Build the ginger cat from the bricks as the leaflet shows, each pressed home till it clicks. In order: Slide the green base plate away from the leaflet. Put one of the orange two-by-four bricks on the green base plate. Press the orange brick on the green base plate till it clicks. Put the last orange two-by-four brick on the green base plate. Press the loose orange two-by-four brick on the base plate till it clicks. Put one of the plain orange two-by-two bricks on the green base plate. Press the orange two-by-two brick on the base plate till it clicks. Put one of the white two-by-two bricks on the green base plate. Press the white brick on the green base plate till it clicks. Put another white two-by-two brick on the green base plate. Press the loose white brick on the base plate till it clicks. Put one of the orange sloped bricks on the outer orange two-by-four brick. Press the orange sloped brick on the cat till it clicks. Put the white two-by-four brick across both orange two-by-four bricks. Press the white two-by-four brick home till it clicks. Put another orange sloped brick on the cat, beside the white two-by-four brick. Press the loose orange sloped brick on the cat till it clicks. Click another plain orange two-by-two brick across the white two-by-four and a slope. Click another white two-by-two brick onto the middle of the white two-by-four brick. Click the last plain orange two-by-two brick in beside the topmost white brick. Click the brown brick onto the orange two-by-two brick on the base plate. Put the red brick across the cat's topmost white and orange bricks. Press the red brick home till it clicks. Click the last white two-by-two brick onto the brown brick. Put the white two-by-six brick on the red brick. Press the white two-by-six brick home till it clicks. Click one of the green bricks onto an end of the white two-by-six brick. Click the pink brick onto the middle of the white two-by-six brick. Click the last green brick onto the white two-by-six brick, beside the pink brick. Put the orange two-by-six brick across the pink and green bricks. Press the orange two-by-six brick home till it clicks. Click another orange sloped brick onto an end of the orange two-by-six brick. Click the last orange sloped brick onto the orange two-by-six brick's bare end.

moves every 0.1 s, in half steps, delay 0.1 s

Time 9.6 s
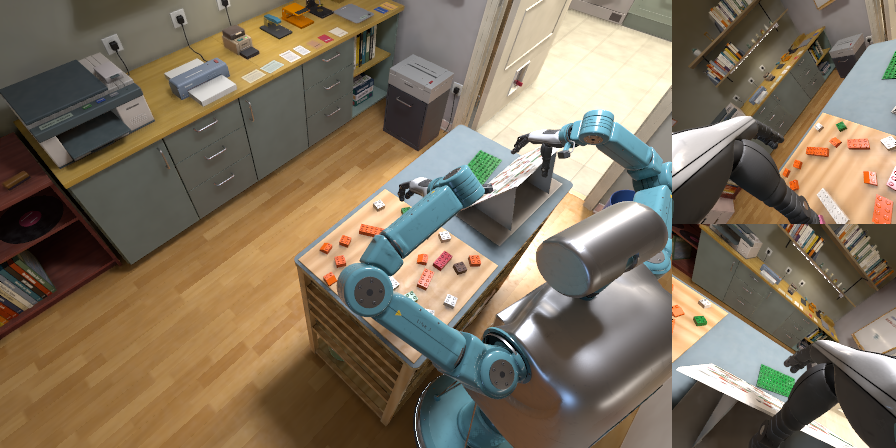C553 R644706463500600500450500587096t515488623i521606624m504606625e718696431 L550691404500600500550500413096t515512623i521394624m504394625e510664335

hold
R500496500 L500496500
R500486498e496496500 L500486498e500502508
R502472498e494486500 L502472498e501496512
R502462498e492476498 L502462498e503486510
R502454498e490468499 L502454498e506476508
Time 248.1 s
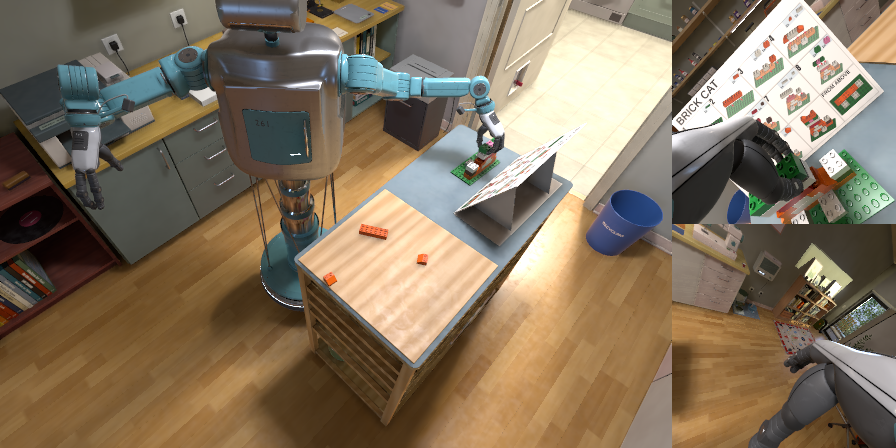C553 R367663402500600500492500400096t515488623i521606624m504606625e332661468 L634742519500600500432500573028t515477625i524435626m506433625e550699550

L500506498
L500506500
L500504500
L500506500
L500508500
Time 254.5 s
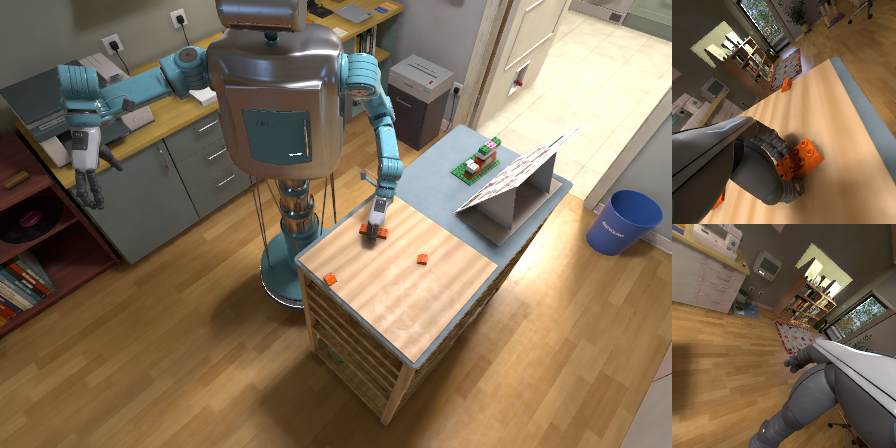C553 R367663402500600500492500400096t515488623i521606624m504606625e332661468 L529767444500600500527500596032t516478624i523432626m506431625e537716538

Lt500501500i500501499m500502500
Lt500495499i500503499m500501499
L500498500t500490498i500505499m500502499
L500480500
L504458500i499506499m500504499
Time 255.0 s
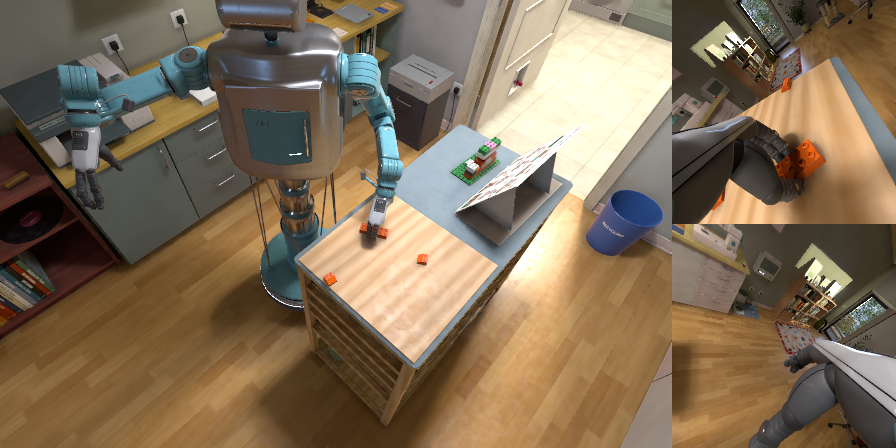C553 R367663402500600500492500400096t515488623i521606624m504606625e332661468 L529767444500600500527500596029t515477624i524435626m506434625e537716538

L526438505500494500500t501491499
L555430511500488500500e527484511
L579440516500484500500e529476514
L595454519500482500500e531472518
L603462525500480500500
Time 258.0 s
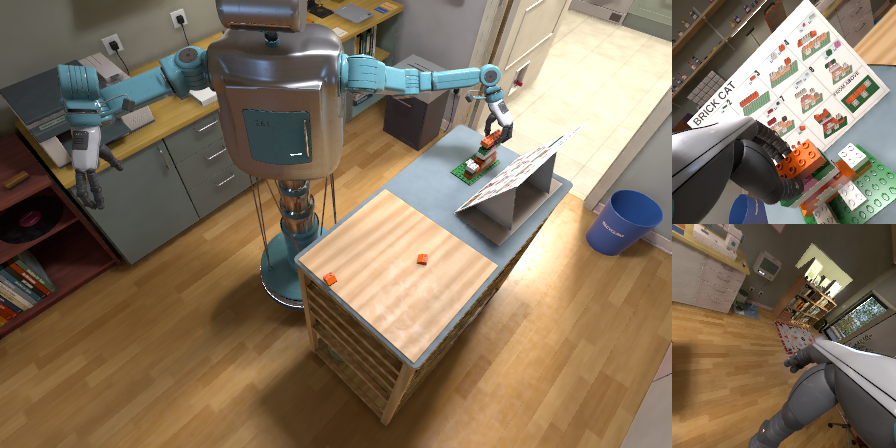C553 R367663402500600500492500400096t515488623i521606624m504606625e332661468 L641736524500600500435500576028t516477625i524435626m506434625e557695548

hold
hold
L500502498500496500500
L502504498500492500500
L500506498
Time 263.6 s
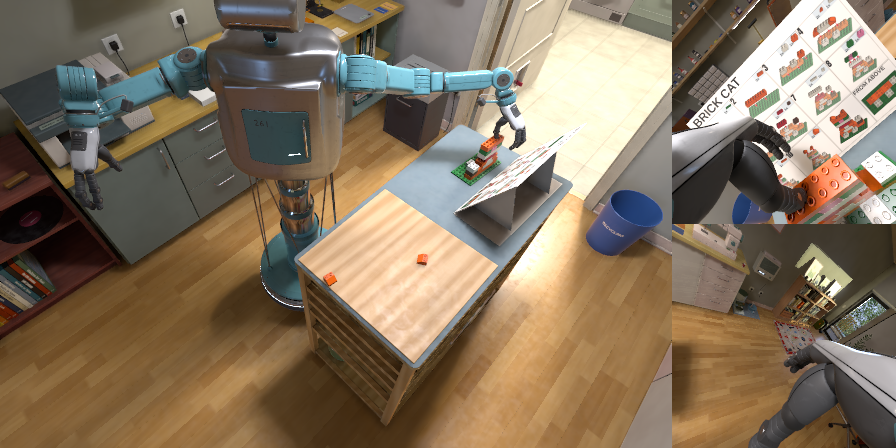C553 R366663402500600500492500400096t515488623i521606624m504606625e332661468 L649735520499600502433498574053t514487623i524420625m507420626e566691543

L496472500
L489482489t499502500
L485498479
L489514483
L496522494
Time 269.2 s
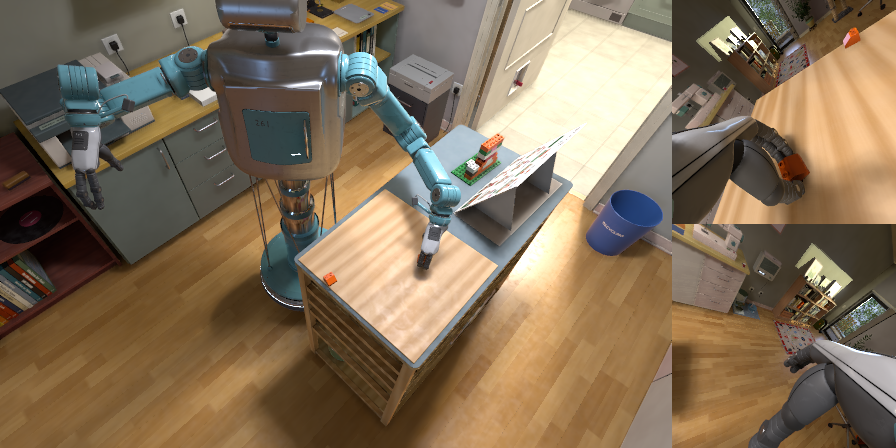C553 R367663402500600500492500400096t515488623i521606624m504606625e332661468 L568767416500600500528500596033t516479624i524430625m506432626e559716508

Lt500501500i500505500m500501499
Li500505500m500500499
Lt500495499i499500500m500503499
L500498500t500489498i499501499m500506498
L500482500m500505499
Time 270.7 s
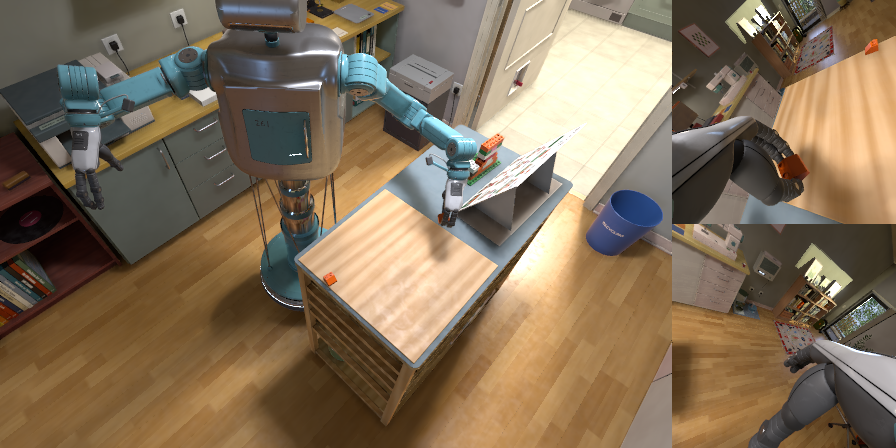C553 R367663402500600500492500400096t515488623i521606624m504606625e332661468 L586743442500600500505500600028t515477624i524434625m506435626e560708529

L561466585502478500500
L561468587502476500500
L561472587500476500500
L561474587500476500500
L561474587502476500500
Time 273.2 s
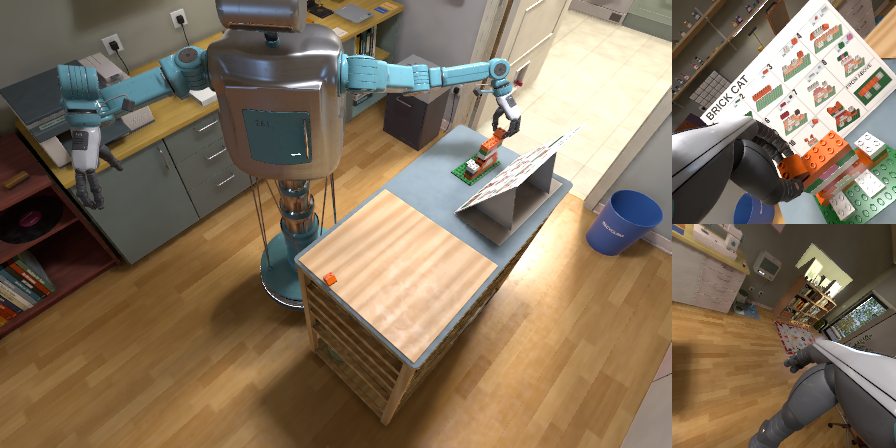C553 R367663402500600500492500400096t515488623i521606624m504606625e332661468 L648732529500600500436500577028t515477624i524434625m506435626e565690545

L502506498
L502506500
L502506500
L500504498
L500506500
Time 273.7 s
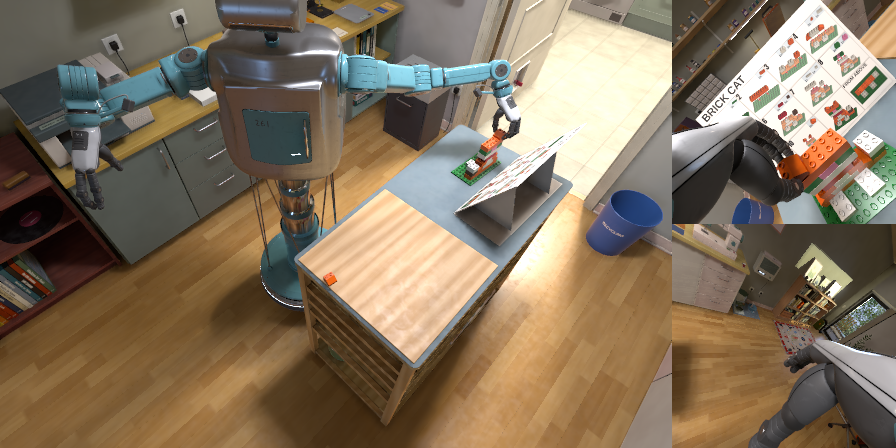C553 R367663402500600500492500400096t515488623i521606624m504606625e332661468 L648734529500600500439500579028t515477624i524434625m506435625e566689544

L500508500
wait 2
Lt501485497i499506499m500509497
L500510500t502475493i498510497m500513494
L500514500502500500500t503471491i498512496m499515493
L500516500502502498500t503471491m499515493
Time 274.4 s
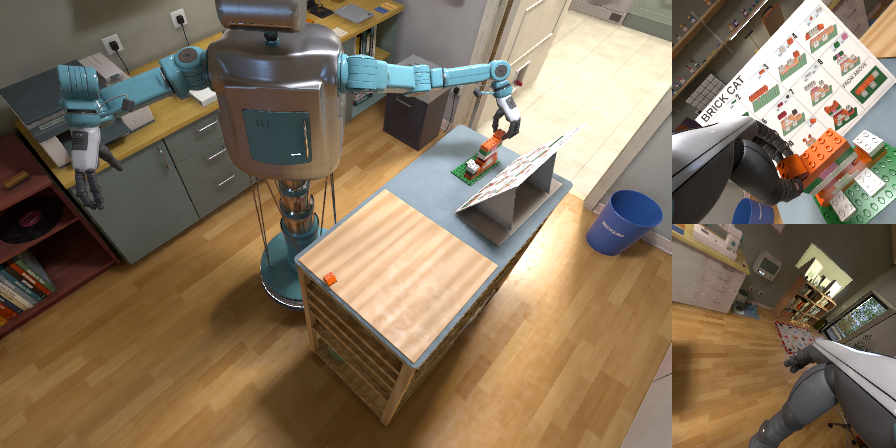C553 R367663402500600500492500400096t515488623i521606624m504606625e332661468 L648734529501600500439500579027t515477624i524435625m506436625e566690544

L498518500504500496500
L498520500504500496500
L500520502
L500520502
Li499512497m499514495
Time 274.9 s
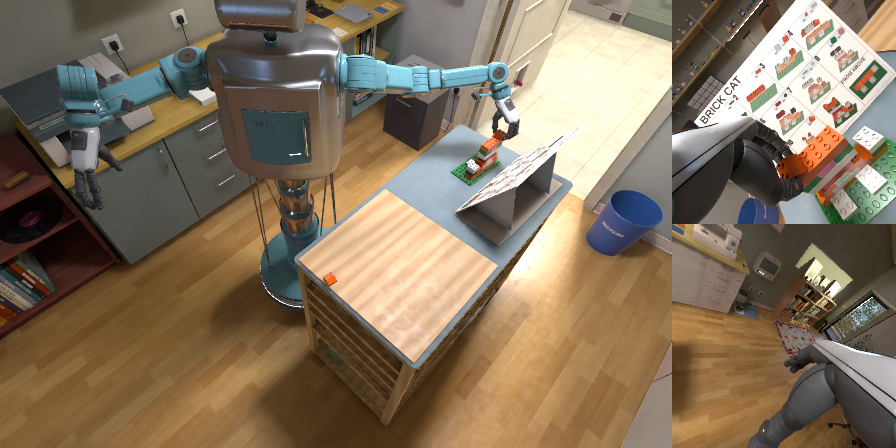C553 R366663402500600500492500400096t515488623i521606624m504606625e332661468 L648735529504600503439500580026t515477624i523436624m506437624e565691544

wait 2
L500510502498500504500t501485496i499506498m500507497
L500502502t500499500i499500500m501500500
L502500502496500506500t500501500i500499500m500499500
Lt500501500i500498500m500499500
Lt500501500i500498500m500498500
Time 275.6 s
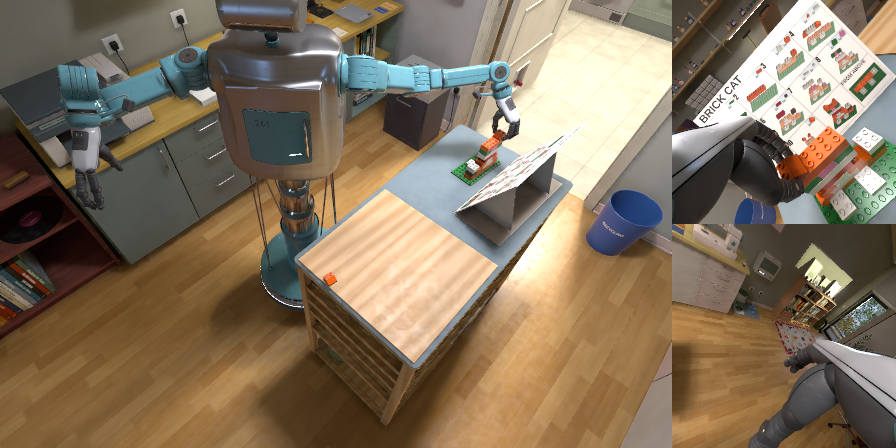C553 R367663402500600500492500400096t515488623i521606624m504606625e332661468 L648735529501600501440500580029t515479624i523435625m506435625e566690544

L500498500498500500500t500502500i500498500m500498500
L500478500t500508500i500491500m500488500
L496458496t500509500i500488500m500486500
L474450471500506500500t500505500i500490500
L451454445500514500500
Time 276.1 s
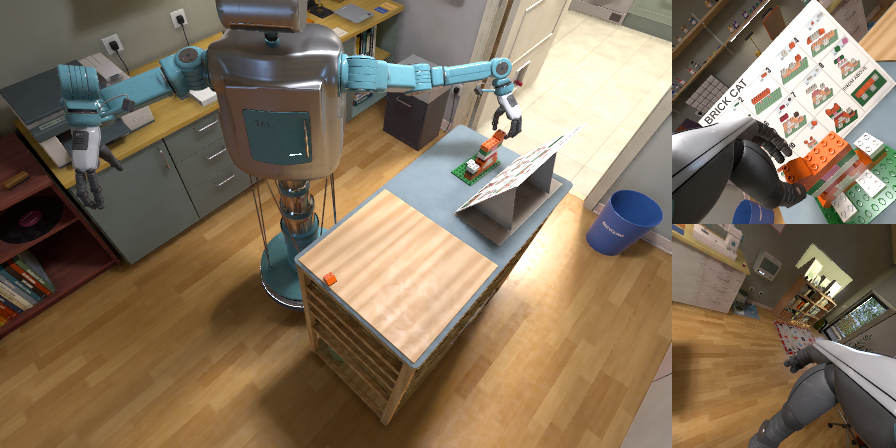C553 R367663402500600500492500400096t515488623i521606624m504606625e332661468 L648730529500600500440500580046t515485624i523426625m506425625e566688545

L432472426500520502500i500498500
L426492418500522502500
L423500414500522500500
L421502414498524500500
L419504414498526502500
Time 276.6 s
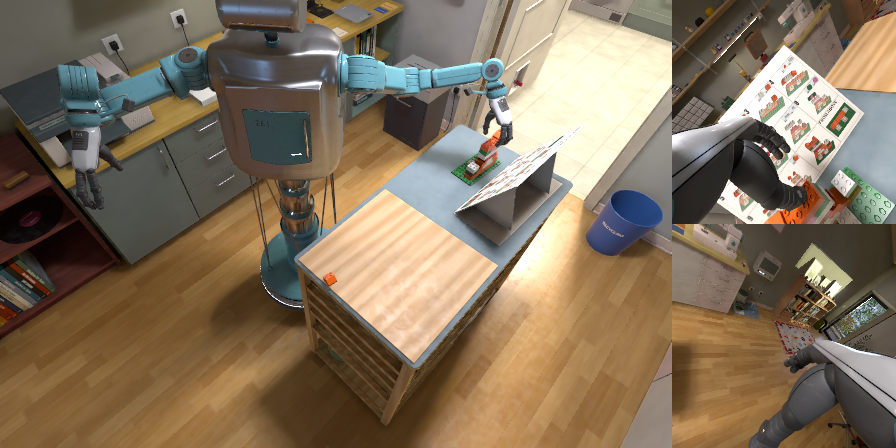C553 R367663402500600500492500400096t515488623i521606624m504606625e332661468 L631724510501600501453500588052t515487624i523421625m506420625e557695549

L419504414498526502500
L419504416498526502500
L419506416498526502500
L420508418500526502500
L418508420500526502500
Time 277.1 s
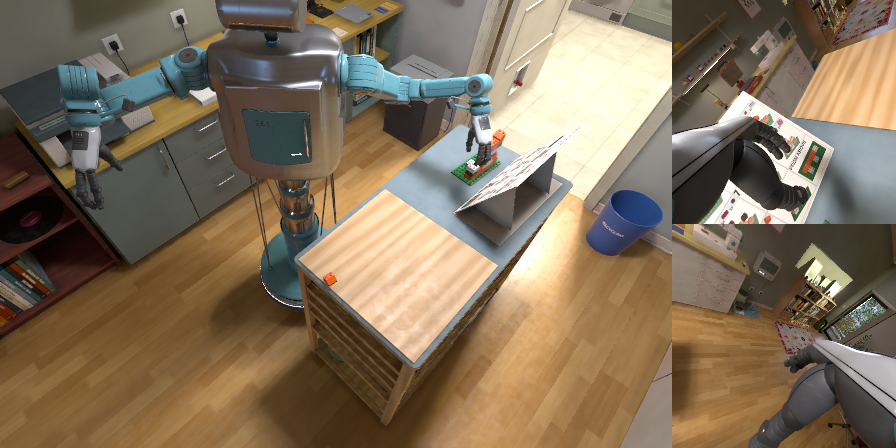C553 R367663402500600500492500400096t515488623i521606624m504606625e332661468 L610725488501600500475500597052t515487624i523420625m506420625e551701548

L418510420498526502500
L418512422498526500500e497524476
L416512422498528500500
L414512424500528502500
L414514426500528502500
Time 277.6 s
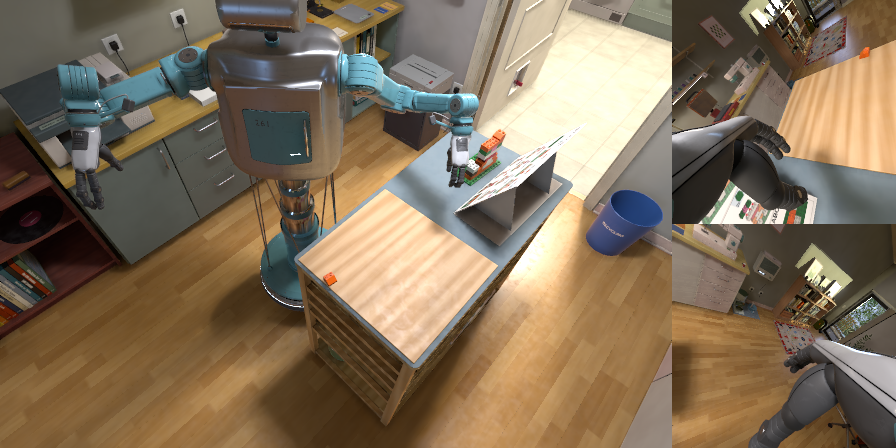C553 R367663402500600500492500400096t515488623i521606624m504606625e332661468 L588727467501600500499500600052t515487624i523420625m506420625e550707543

L414516428498528500500
L414516428498528500500
L412518429500528502500
L412520431500526502500
L410520433498526500500
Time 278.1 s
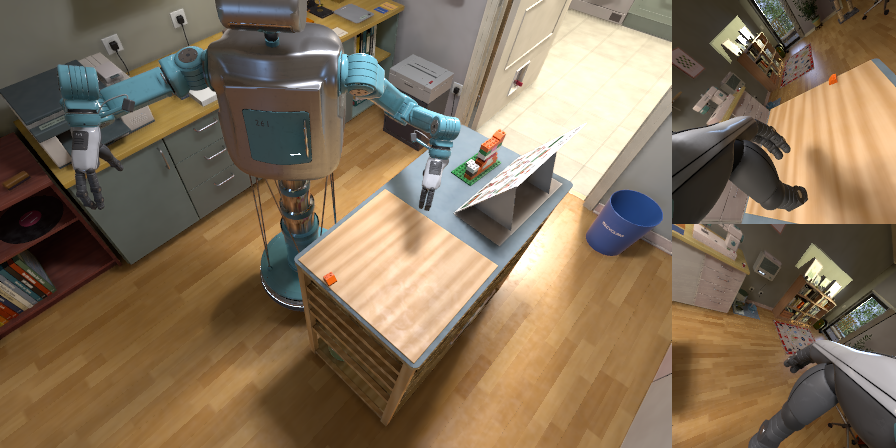C553 R367663402500600500492500400096t515488623i521606624m504606625e332661468 L565732448500600501524499597052t515487624i523420625m506420625e555710533

L410520433498526500500e511522437
L410522435500526502500
L409526437500528502500
L409526437498526500500
L409528439498526500500
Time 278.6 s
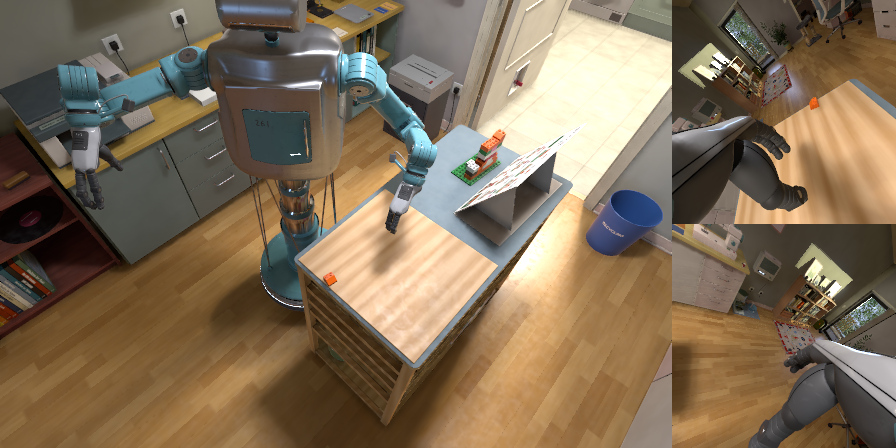C553 R367663402500600500492500400096t515488623i521606624m504606625e332661468 L541738430500600501547499588052t515487624i523420625m506420625e559715516

L407528439500526502500e480524419
L407530441500524502500e468526420
L407530441498524502500e462522422
L407532443498524502500e458518424
L405532443498524502500e450516425
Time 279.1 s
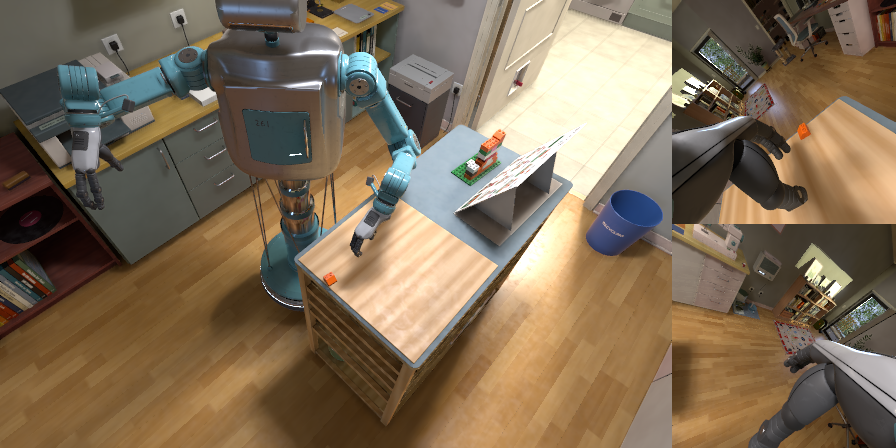C553 R367663402500600500492500400096t515488623i521606624m504606625e332661468 L516745414500600501566499575052t515487624i523420625m506420625e553721494

L407534445500522500500
L413536449500520500500
L438538461498516500500
L465538478498512502500
L486526493
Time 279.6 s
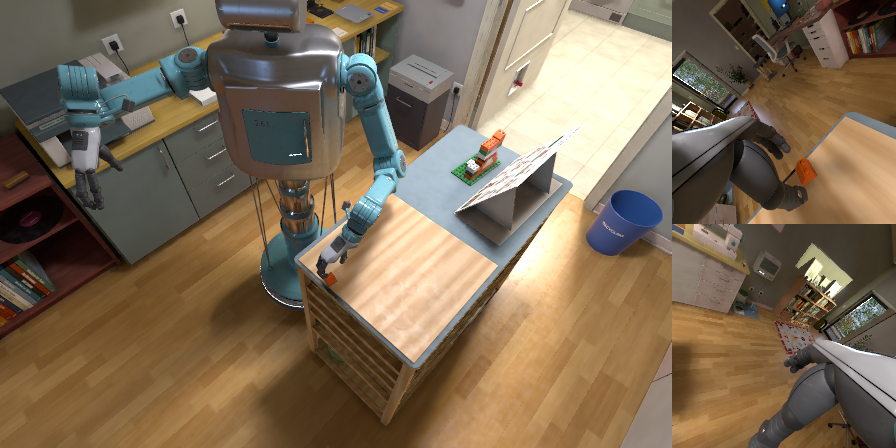C553 R367663402500600500492500400096t515488623i521606624m504606625e332661468 L494755400501600501579499561052t515487624i523420625m506420625e540723477

hold
hold
hold
L500516500t500497500i500502500m500503500
L500534500500498500500t500494500i500505500m500505500
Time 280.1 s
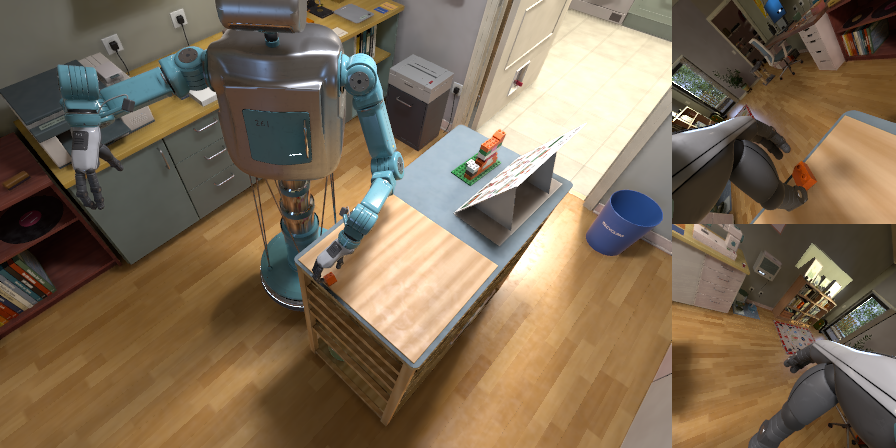C553 R367663402500600500492500400096t515488623i521606624m504606625e332661468 L492758399500600500581500559052t515487624i523420625m506420625e539723476

L500540500
L500536500t500495500i500504500m500505500
L502526500t500496500i500504500m500505500
L500516500t500496500i500504500m500505500
Lt500496500i500504500m500505500
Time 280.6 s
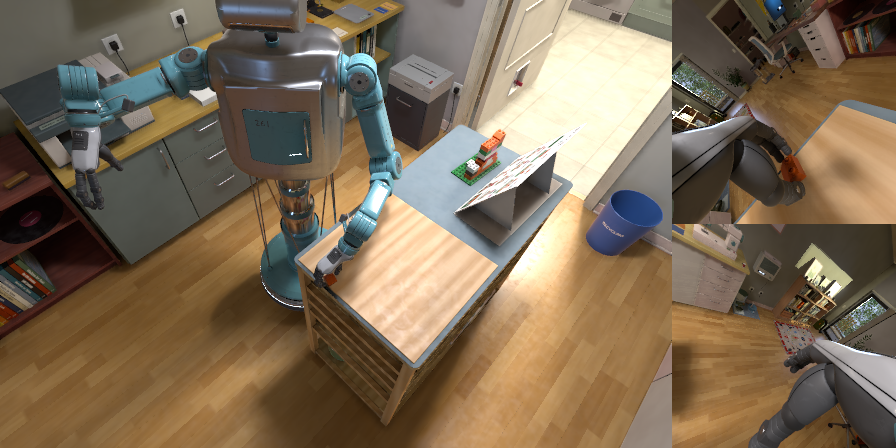C553 R367663402500600500492500400096t515488623i521606624m504606625e332661468 L492767399500600500580500559039t515480624i523426625m506427625e538724478

Lt500496500i500504500m500505500
Lt500496500i500504500m500505500
Lt500496500i500504500m500505500
Lt500501500i500504500m500499500
L502498500t500498499i501500500m500501499
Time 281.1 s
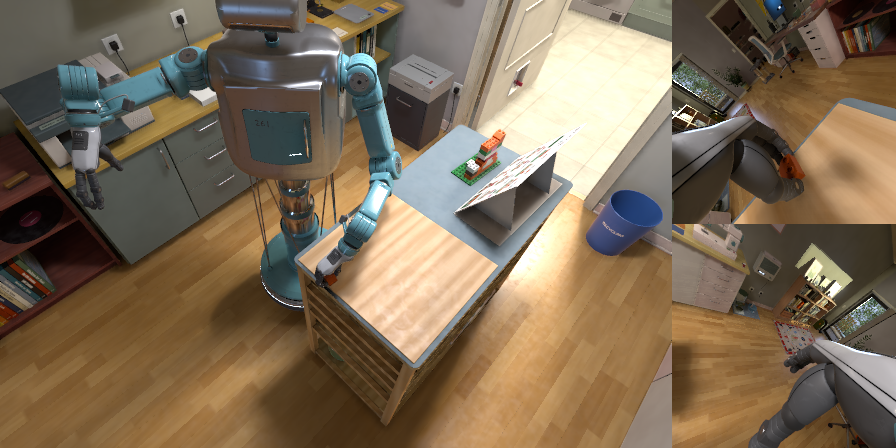C553 R367663402500600500492500400096t515488623i521606624m504606625e332661468 L492767399500600500580500559030t515477625i523432625m506433626e538724478

L502480500t500493499i500501500m500503499
L504458504500498500500t501489498i500502499m500505499
L523440513500492500500t500491498i499503499m500504499
L546432528500486500500i499504499m500505498e529496526
L568440540500482500500
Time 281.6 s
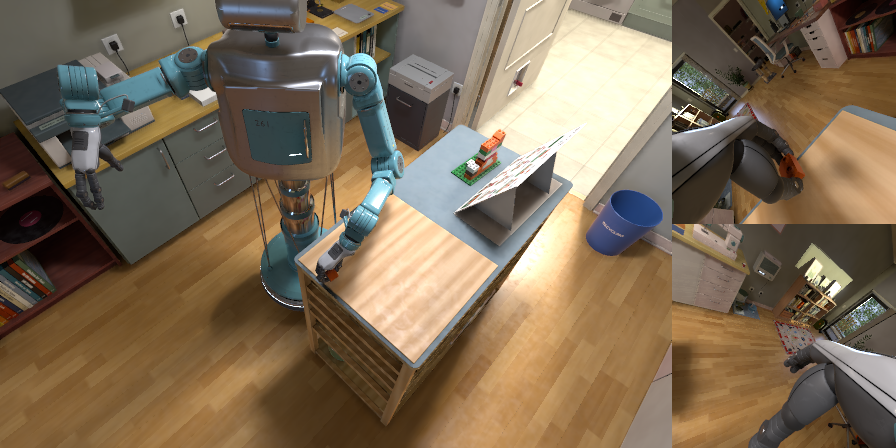C553 R367663402500600500492500400096t515488623i521606624m504606625e332661468 L494760401500600500579500561028t516475624i524432625m506433626e540724478

L583454550502478500500
L589464553502476500500
L589466553500474500500
L587466553500474500500e536484574
L587468555502474498500e528482575
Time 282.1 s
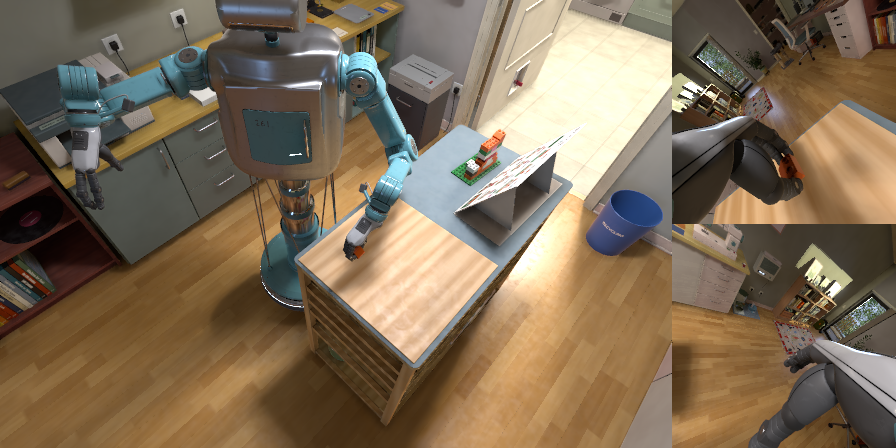C553 R367663402500600500492500400096t515488623i521606624m504606625e332661468 L515747413499600500565501576028t515476624i523433625m506433625e553721495

L587470555502472500500e522480575
L589470557500472500500e516480577
L587472559500472500500e508480576
L585474560502472498500e500480572
L585474562502470498500
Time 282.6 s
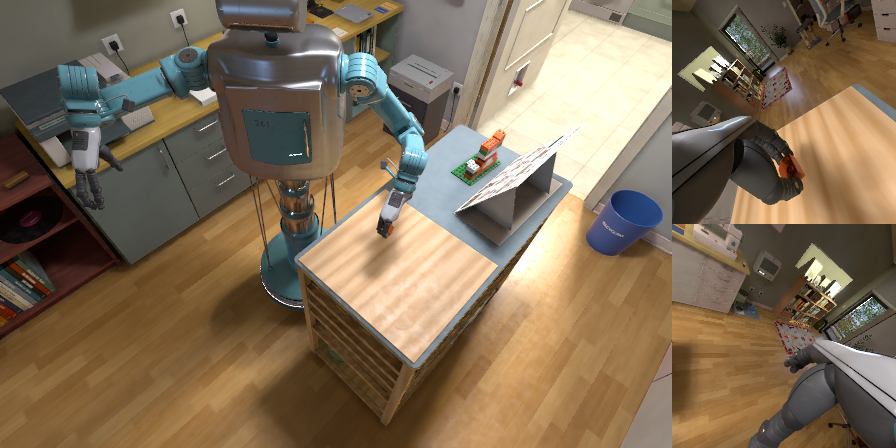C553 R367663402500600500492500400096t515488623i521606624m504606625e332661468 L538738428499600499544501590028t515476624i523433625m506433625e558716516

L585476564502470500500
L586478566502470500500
L586480566500470500500
L584480566500470498500
L584482568502470498500
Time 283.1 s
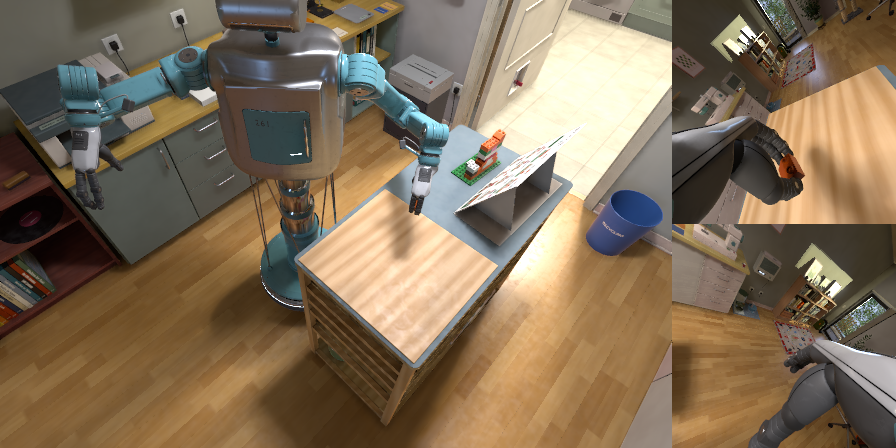C553 R367663402500600500492500400096t515488623i521606624m504606625e332661468 L561732445499600500517500598028t515476624i523433625m506433625e554711533

L582482570502470500500
L582484570500470500500
L582486572500470500500e480490529
L580488574502472498500e483490523
L578490574502472498500
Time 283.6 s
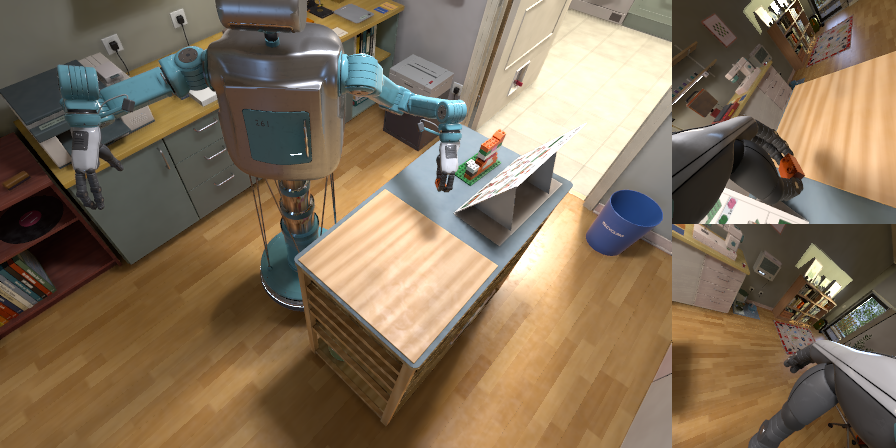C553 R367663402500600500492500400096t515488623i521606624m504606625e332661468 L583727464499600499490501599028t515476624i523433625m506433625e549707544

L578490574500472500500
L578492576500470500500
L578492578502472500500
L576494578502472498500
L574496578502474498500
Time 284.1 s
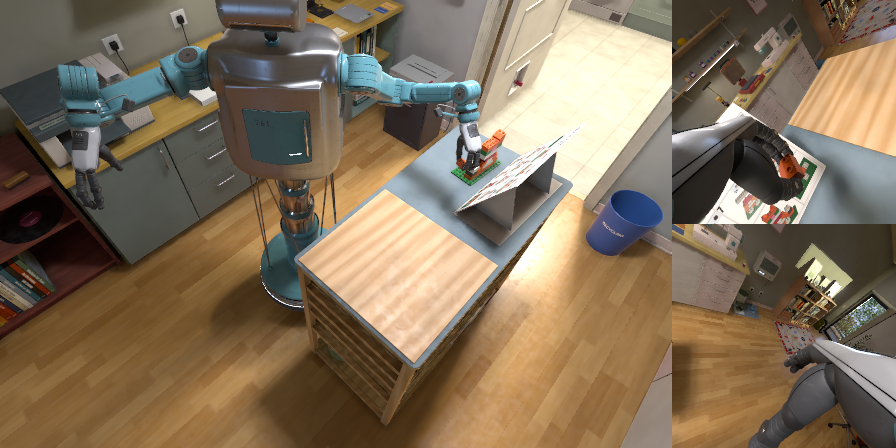C553 R367663402500600500492500400096t515488623i521606624m504606625e332661468 L604725484499600500464500593028t515476624i523433625m506433625e547703549

L572498580500474500500
L572498582500474500500
L572498582502476498500
L570502580502478498500
L562516571500482498500
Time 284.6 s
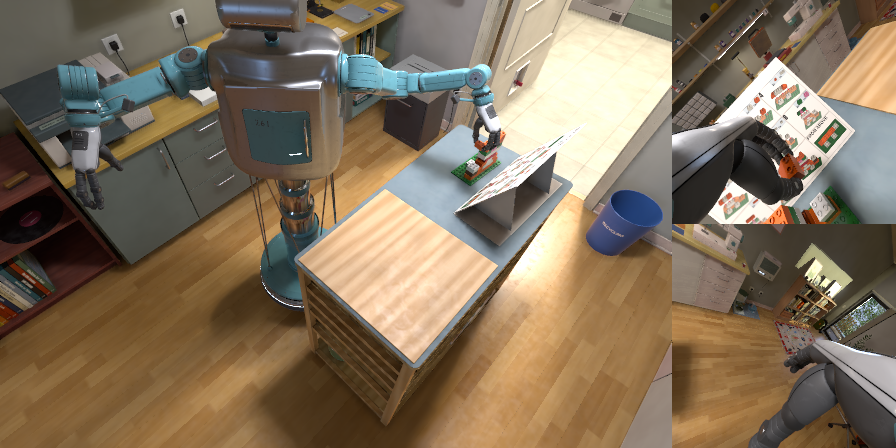C553 R367663402500600500492500400096t515488623i521606624m504606625e332661468 L624724506499600500444500583028t515476624i523433625m506433625e550698552

L551530557500488498500
L530538532502494500500t501492499
L511538509
L500524500
hold
